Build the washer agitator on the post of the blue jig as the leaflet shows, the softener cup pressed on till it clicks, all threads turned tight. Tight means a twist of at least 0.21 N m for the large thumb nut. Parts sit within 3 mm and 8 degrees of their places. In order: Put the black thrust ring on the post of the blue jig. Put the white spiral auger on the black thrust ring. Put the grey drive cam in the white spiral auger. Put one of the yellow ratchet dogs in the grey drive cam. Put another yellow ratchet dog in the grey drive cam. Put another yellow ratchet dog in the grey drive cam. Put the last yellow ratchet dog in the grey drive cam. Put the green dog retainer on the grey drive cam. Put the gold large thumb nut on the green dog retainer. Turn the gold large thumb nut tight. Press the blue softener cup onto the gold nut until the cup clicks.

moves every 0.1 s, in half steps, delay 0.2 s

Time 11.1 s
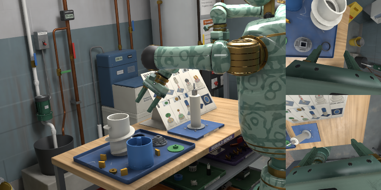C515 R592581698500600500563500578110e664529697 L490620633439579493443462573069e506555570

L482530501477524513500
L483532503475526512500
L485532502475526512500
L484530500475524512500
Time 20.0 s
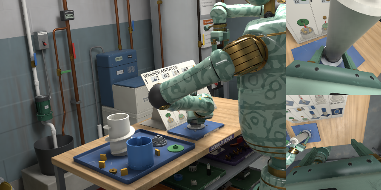C515 R593581698500600500563500578110e665529697 L551648652493560580600500509058e510588559

hold
L500500500
hold
hold
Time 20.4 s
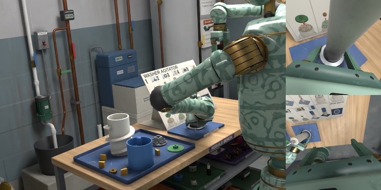C515 R593581698500600500563500578110e665529697 L551650652493559580600500509074e511590559

hold
hold
L502482483
L502466462
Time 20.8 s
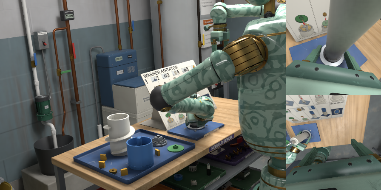C515 R593581698500600500563500578110e665529697 L551650652493560580600500509074e511589559

L501456449
L500450443499498498500
L487448443492494493500
L470450446485490485507
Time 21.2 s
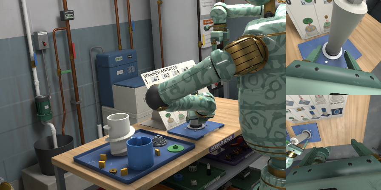C515 R593581698500600500563500578110e665529697 L552642644493560580600500509074e508587553

L449454450480486481500
L435456454477482479514
L425458457476480477500
L420460460475478480506
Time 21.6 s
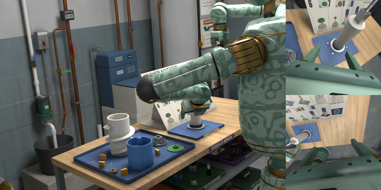C515 R593581698500600500563500578110e665529697 L543632632493569572598490518088e500576544

L417462462475478480500
L418464464475478480507
L416464464474476482500
L412464466473474485507
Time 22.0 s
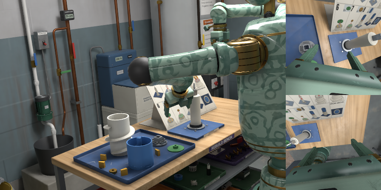C515 R593581698500600500563500578110e665529697 L526623623495582558591480537101e496559533

L413468468475474484500
L412468469476474486500
L411470467474474487500
L409474468473474488500
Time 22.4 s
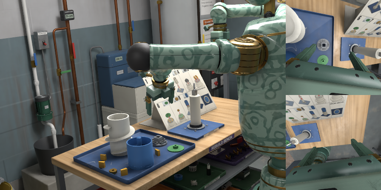C515 R593581698500600500563500578110e665529697 L508616616496591541579477557108e496546526

L410476470475472491500
L408478471475472491500
L407484469474472494500
L408490471475472496500e502486545
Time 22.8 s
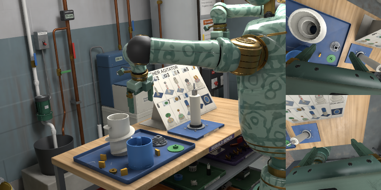C515 R593581698500600500563500578110e665529697 L488611608498597523564484575108e496541526

L420504476477474497500e504492544
L436516481480478497500
L461520487487486501500
L483518494492492502500
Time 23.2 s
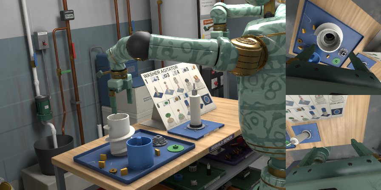C515 R592581698500600500563500578110e664529697 L470610602500600505547495588108e497539533

L496510497
hold
L502502499500500500500
hold
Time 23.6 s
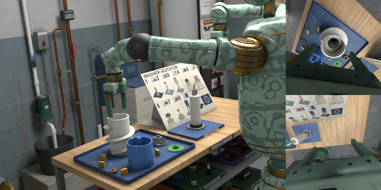C515 R593581698500600500563500578110e664529697 L466613601500600500542500591108e497541538

hold
L500498500
L500502500
L497518499
L497534499
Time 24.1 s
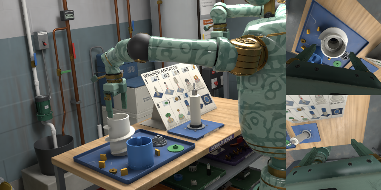C515 R593581698500600500563500578110e664529697 L466614601500600500542500591108e497541538

L498534501
L500528500
L500518500
L502510499
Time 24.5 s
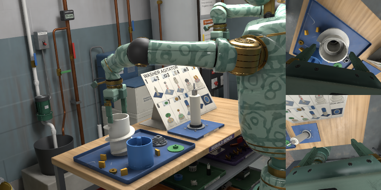C515 R592581698500600500563500578110e664529697 L466620601500600500542500591108e496544539

hold
L499502498
hold
L502500499501500502460
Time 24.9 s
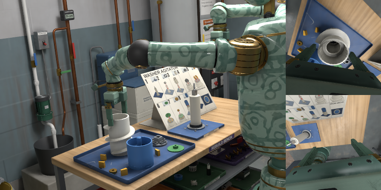C515 R592581698500600500563500578110e664529697 L466622601500600500542500591108e496546540

L502498499501500502460
L500498500500500500460
L500498500500500500490
L500498500500500500490
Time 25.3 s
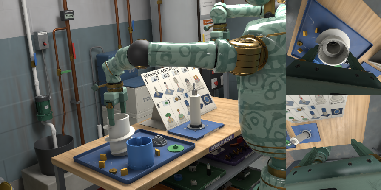C515 R593581698500600500563500578110e664529697 L466623601499600500542500591088e496546539

L502498499500500500490
L502498499
hold
hold
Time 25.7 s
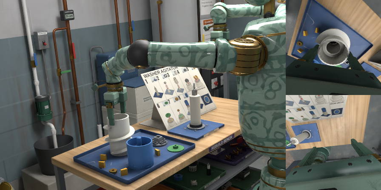C515 R592581698500600500563500578110e664529697 L466623601499600500542500591088e496546539

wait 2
L502480499
L503460501
L515440506e504462495
L533426509e507452492
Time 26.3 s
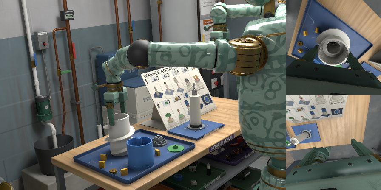C515 R592581698500600500563500578110e664529697 L466622601500600500542500591088e496545539

L547418515e509446495
L559416520
L570422523500502500500
L574426525
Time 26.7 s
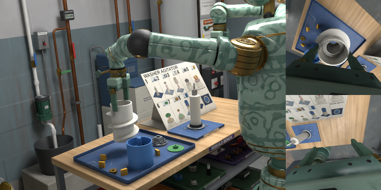C515 R592581698500600500563500578110e664529697 L471607603499600500542500591088e498536538

L576432526
L582434528e524446519
L584438527500502500500
L587442529
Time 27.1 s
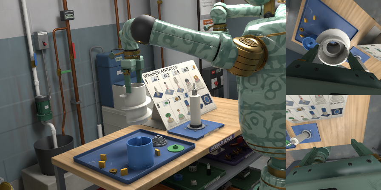C515 R592581698500600500563500578110e664529697 L487591609499600500543500590088e501525539

L588448531
L590450530499502498500
L590454530
L593458531e541458537
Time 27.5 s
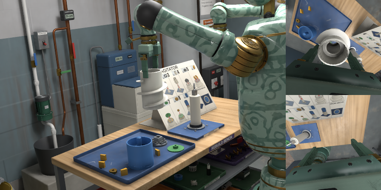C515 R592581698500600500563500578110e664529697 L505579616499600500543500590088e507515544

L594462532e545460539
L594466532500502500500e546466541
L595470531e546470541
L595474531e541482544
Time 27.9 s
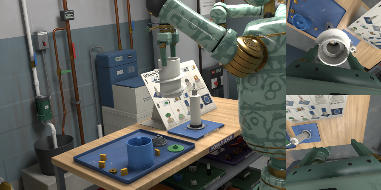C515 R592581698500600500563500578110e664529697 L525570623500600499544501590088e515506553

L596478533e535496549
L596482533502502499500e532506553
L596486533e533512555
L595490531500502500500e538512556
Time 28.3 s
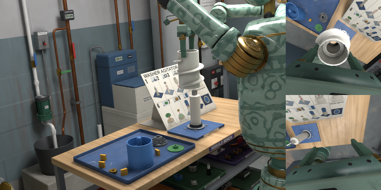C515 R593581698500600500563500578110e664529697 L546565631499600499545501589088e524502563

L581494526e537512550
L564494519e526514538
L538496511
L519498505
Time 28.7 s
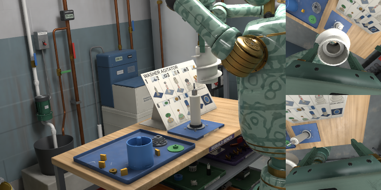C515 R593581698500600500563500578110e664529697 L566563639499600499546501589088e532505575

L508498502
L504498500
hold
hold
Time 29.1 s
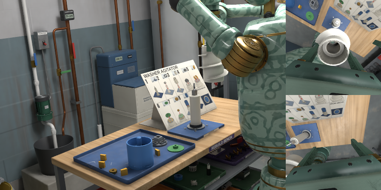C515 R592581698500600500563500578110e664529697 L571562641499600500546501589088e535506579

hold
L471498514
L441500533
L423504543502500499500
L420510542
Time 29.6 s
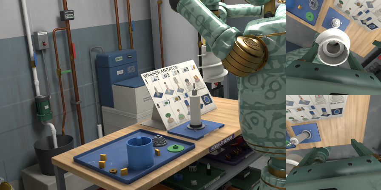C515 R593581698500600500563500578110e664529697 L569562642499600500546501589088e534507579

L440536531e471556518
L465566520e470562517
L484568509e477546508
L496558500e484530504
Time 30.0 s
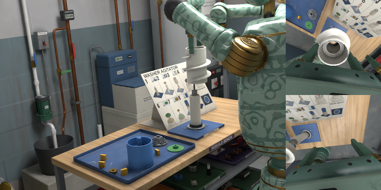C515 R592581698500600500563500578110e665529697 L553567650500600500546500589088e529516582

L503550496
L503554496
L500570500
L500588500
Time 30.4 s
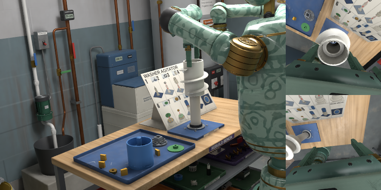C515 R593581698500600500563500578110e665529697 L551581651499600500546500589088e525525584

L502594499
L503592498
L503574498e497540506
L502556499
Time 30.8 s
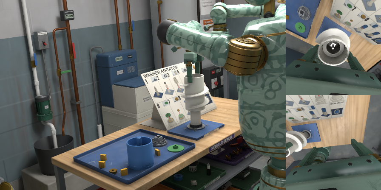C515 R592581698500600500563500578110e664529697 L551600651499600500546500589088e522536586

L502538499
L502524499
L502510499
L502502499502500499522
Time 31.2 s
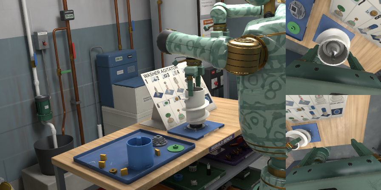C515 R592581698500600500563500578110e664529697 L551614651499600500546501589088e522544587

hold
hold
hold
L499498498
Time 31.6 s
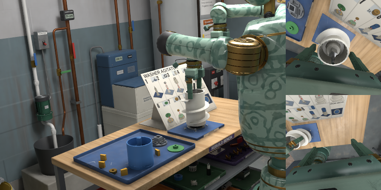C515 R593581698500600500563500578110e665529697 L551615651499600500546500589110e522545587

hold
hold
hold
L500470500
L496444500
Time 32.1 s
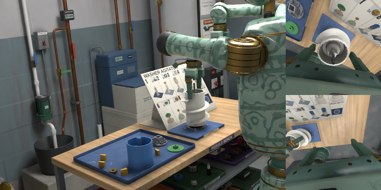C515 R593581698500600500563500578110e664529697 L551615651499600501546500589110e521545587

L471442498500504500500
L442458498500506500479
L416488490500508500500
L403518479498512501469
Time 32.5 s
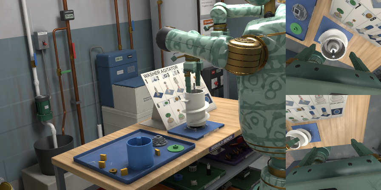C515 R593581698500600500563500578110e664529697 L549606651499600501547500588110e520540585

L405538469498512501500
L410548458500512500481e455532447
L422556447500512500500
L430560441500510500491
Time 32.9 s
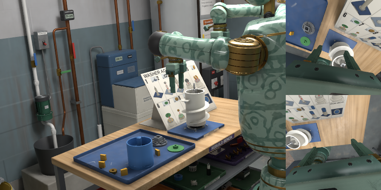C515 R592581698500600500563500578110e665529697 L529608647500600500554500584071e512544577

L439564436500510500500
L448568431501512502500
L457574428499512503500
L468574431498512501500
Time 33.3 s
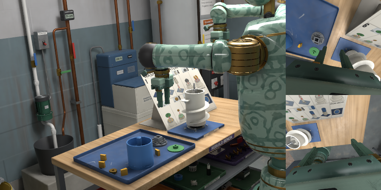C515 R592581698500600500563500578110e665529697 L513622634500600500561500579043e503553564

L478570441500510500500
L487562457500508500500
L495544475
L500524491500502500500
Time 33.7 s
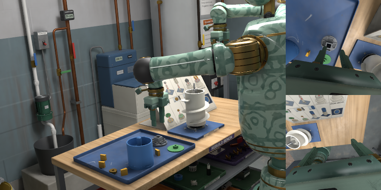C515 R592581698500600500563500578110e665529697 L506638619500600500568500573043e499563550

L501510497
hold
L500500500
hold
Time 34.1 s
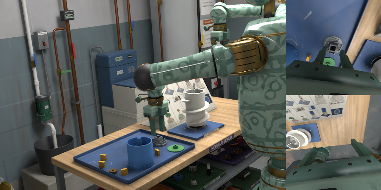C515 R593581698500600500563500578110e665529697 L505645616500600500570500571043e499567548

hold
L501518497
L500534496501502502500
L499530498
L500518500
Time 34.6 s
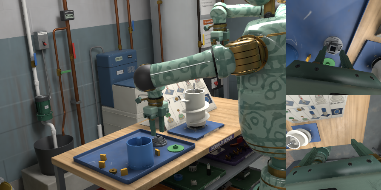C515 R593581698500600500563500578110e664529697 L505647616500600500570500571043e499568548

L502508499
Le499496503
hold
hold
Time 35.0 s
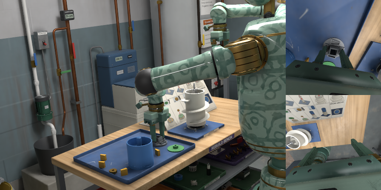C515 R593581698500600500563500578110e664529697 L505651615499600500571501571043e500571548

hold
L500498500500500500460
L500500500500500500460
L500500500500500500474
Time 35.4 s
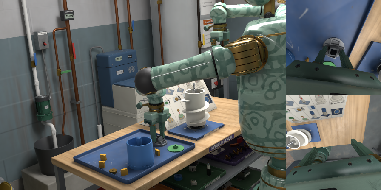C515 R593581698500600500563500578110e664529697 L505651615499600500571501571043e500570548

hold
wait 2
L500482500
L502462499
L504440500
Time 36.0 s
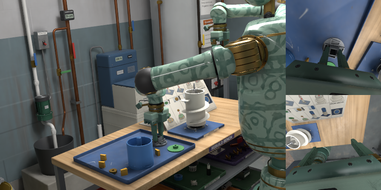C515 R593581698500600500563500578110e664529697 L505651615499600500571501571026e500570548

L508424502
L515414506
L522406511
L531404515
